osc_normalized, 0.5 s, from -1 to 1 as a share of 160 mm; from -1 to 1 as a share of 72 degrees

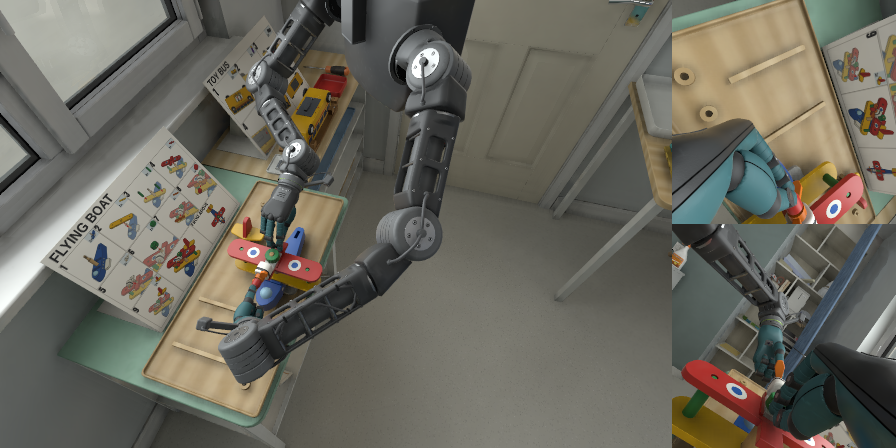R 442 272 126, 41 40 -82, 59 57 57, 0, tips 15 43 123, 24 51 126, 6 51 124, -10 41 60. L 536 365 124, -44 -87 -21, -39 -3 92, 0, tips 15 -39 124, 17 -51 125, 7 -44 68, -10 -41 61. Base. Camera 500 781 867, -23 -55 -81, -91 42 -3

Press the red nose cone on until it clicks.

[0.000, 0.000, 0.000, 0.000, 0.000, 0.000, 1.00, 0.000, 0.000, 0.000, 0.000, 0.000, 0.000, 0.000, 0.000, 0.000, 0.000, 0.000, 0.000, -0.045, -0.042, -0.001, 0.001, -0.001, -0.006, 1.00, -0.001, -0.016, -0.006, 0.002, 0.014, -0.006, 0.000, 0.000, 0.007, 0.000, 0.001, 0.006, 0.000, 0.000, 0.000]
